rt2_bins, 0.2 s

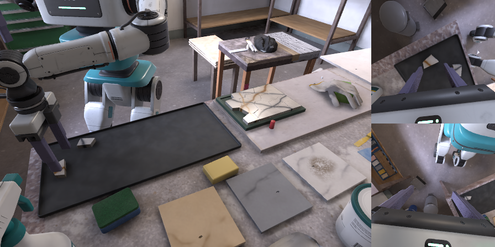R 322 -189 291, 0 0 -100, 0 100 0, 128. L 535 110 55, -1 0 -100, -95 -31 1, 71. Camera 870 540 508, -75 -17 -64, -21 98 -2

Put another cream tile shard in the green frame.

0 128 128 128 128 128 128 0 132 125 125 128 128 128 114
